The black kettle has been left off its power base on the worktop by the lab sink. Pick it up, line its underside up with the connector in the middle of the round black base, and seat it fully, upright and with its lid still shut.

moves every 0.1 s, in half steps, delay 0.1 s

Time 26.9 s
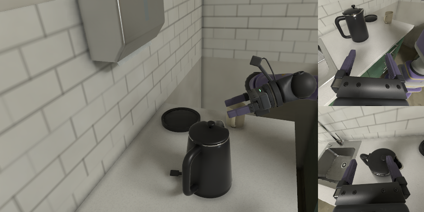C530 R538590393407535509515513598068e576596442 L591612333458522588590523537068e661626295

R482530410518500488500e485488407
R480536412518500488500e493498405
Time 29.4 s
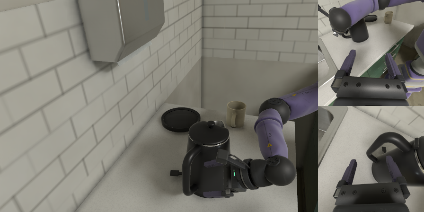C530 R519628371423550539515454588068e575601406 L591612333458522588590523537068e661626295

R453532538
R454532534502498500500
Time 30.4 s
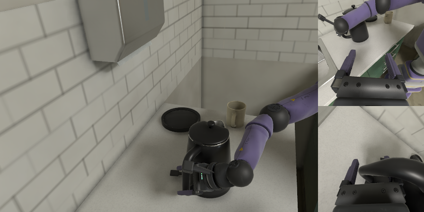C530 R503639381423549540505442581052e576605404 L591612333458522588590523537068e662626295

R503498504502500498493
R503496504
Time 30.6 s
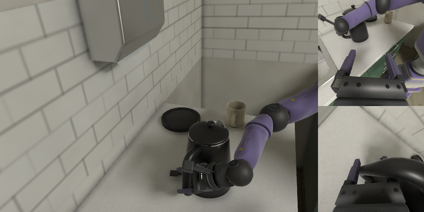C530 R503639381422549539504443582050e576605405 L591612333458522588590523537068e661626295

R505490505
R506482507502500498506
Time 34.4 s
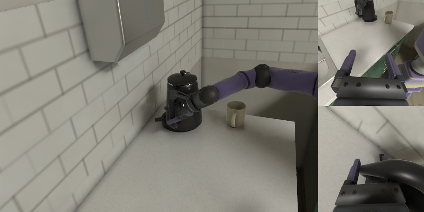C530 R496628454420555525488444582050e588597462 L590612334458522588590523537068e662626295

R502496542509496496500e502500502 Le492498500
R503496534509498496500e498500498 Le492498500
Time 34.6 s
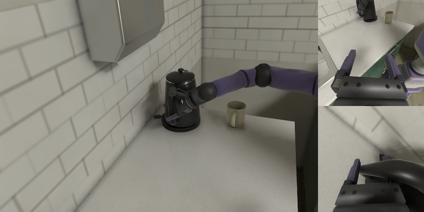C530 R496629461420555523486444582050e589597463 L590612334458522588590523537068e662626295

R505496524510498498500e495500495 Le492498500
R507494513e495500495 Le489508504
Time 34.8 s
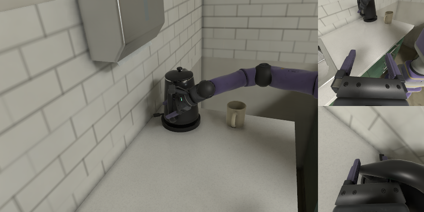C530 R495630465419555522485444582050e590597464 L590612334458522588590523537068e662625295

R507494507511500496500e493500493 Le487510507
Re494498493
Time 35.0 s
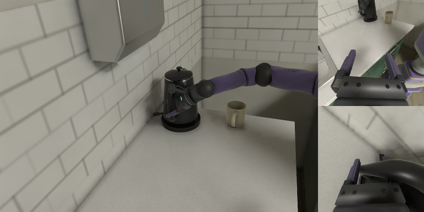C530 R495630467419554522484444581050e590597464 L590612334458522588590523537068e662626295

hold
R505492497510500498500
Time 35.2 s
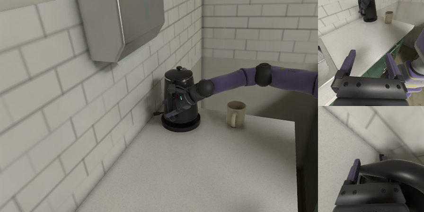C530 R495630467419554522484444581050e590597464 L590612334458522588590523537068e662626295

hold
R508492498
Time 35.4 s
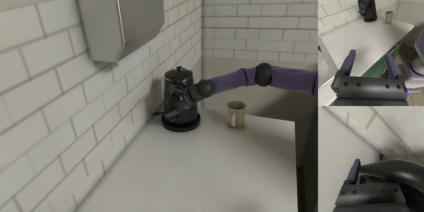C530 R495630467419554522485444581050e590597464 L590612334458522588590523537068e662626295

R508494498
R507496496
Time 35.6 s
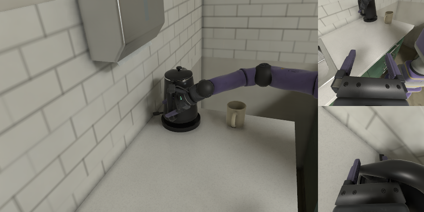C530 R495630467419554522485443581050e590598464 L590612334458522588590523537068e662626295

R507500496
R507506496507500496500
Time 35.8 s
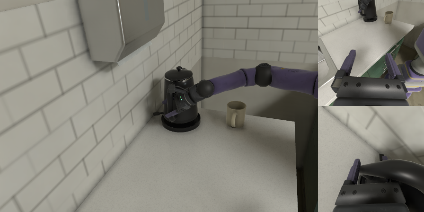C530 R495630467419554522485443581050e590598464 L590612334458522588590523537068e662626295

R507510496
R507510496
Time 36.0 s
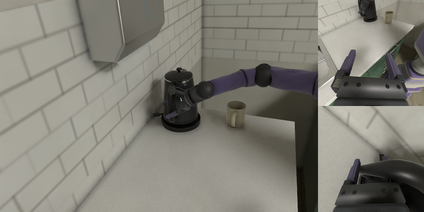C530 R495632467419554522485444581050e590598464 L590612334458522588590523537068e662626295

R508506498
R508500498
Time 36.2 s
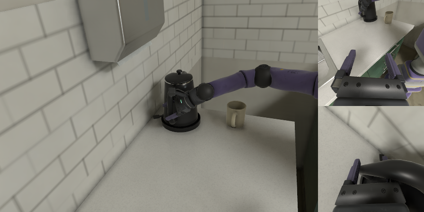C530 R495634467419554522485445582050e590599464 L590612334458522588590523537068e662626295

R508498498508500498500
R508498498502500500500
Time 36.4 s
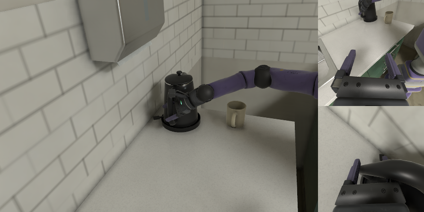C530 R495635467419554522485444582050e589599463 L590612334458522588590523537068e662626295

R508498498500500500500
hold
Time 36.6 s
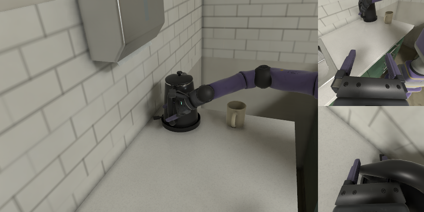C530 R495635466418554521485445582049e590599463 L591612334458522588590523537068e662626295

hold
R506492499509500496500
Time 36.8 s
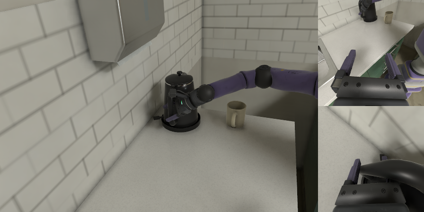C530 R495635466418554520485446582049e590599464 L591612334458522588590523537068e661626295

hold
hold
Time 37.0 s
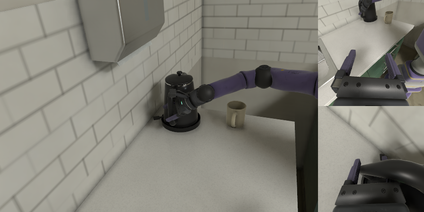C530 R495635466419554521484445582049e590599463 L590612334458522588590523537068e661626295

hold
hold
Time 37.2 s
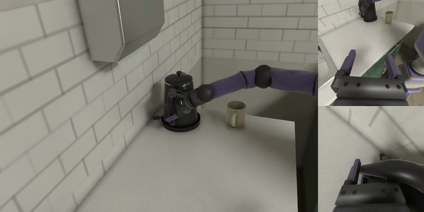C530 R495635466419554521485445582049e590599464 L590612334458522588590523537068e661626295

R507490496509500496500
hold
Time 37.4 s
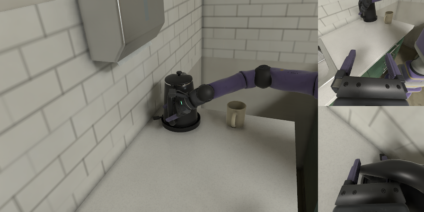C530 R495635466419554521484445582049e590599464 L590612334458522588590523537068e662626295

hold
hold
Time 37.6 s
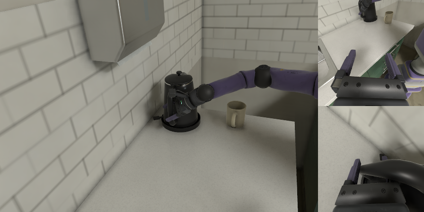C530 R495634466419555521484446582049e590599464 L590612334458522588590523537068e662626295

R506502501493502506519
R504504501485506507500
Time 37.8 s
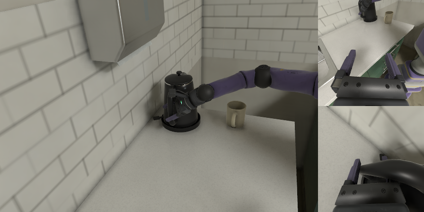C530 R495634466418554520485447583048e590599464 L590612334458522588590523537068e662626295

R509504502490506502500
R508502500494506501500
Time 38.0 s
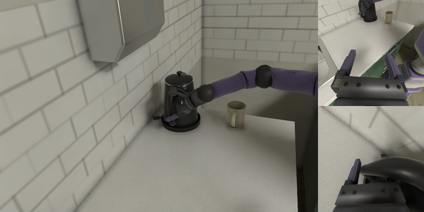C530 R495634466417553518488451586055e590599464 L591612333458522588590523537068e662626295

R514496497496506499500
R521486494498504498500
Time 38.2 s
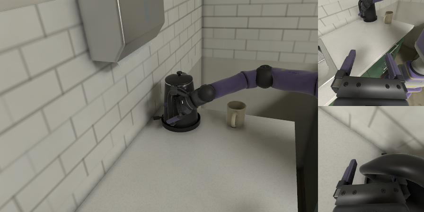C530 R496635466417553518490454588068e590600464 L591612334458522588590523537068e661626295

R537476491496506499500
R550468486494508499500
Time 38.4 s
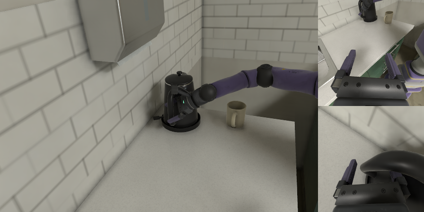C530 R497634466418553519491455589068e592599466 L590612334458522588590523537068e661626295

R556462483494506501500
R557460480
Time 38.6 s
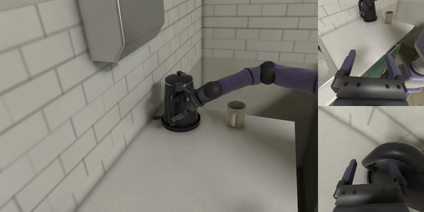C530 R504629464418554521495457590068e598597471 L591612334458522588590523537068e661626295

R556462476
R550466476
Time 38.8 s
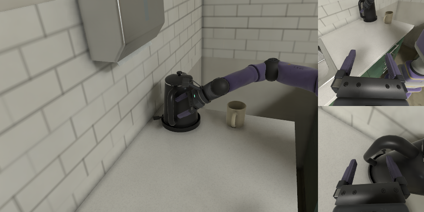C530 R509626462418554521495458591068e600596472 L591612334458522588590523537068e661626295

R537474480
R524484487
